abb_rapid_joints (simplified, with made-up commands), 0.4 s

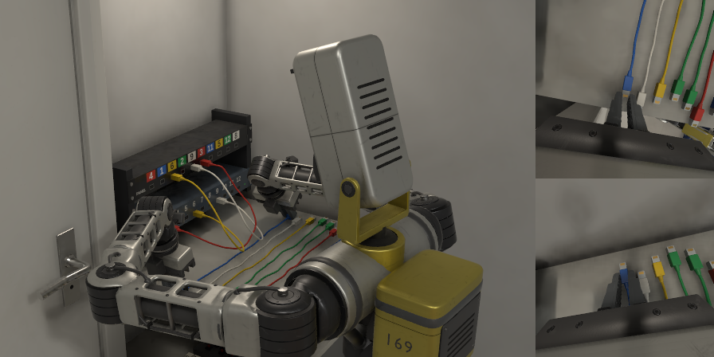R joints 74 44 -71 64 37 -99 97, 567 -474 19, 8 -64 -77, -99 -13 0, 13. L joints 86 18 -85 78 91 -80 -23, 507 4 20, 3 -24 -97, -99 -12 0, 10. Torso joints 325. Base. Camera -525 983 832, 58 -73 -37, -78 -63 0
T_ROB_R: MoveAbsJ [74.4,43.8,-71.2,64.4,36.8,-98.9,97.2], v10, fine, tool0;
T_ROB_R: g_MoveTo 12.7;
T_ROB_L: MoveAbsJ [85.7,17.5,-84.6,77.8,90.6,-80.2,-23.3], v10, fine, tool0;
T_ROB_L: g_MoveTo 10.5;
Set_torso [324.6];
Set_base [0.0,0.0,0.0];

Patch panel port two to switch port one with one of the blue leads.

T_ROB_R: MoveAbsJ [78.3,58.0,-69.3,90.0,43.1,-106.9,93.8], v300, fine, tool0;
T_ROB_R: g_MoveTo 0.0;
T_ROB_L: MoveAbsJ [92.3,20.2,-79.7,89.8,95.4,-87.4,-14.3], v300, fine, tool0;
T_ROB_L: g_MoveTo 0.4;
Set_torso [323.4];
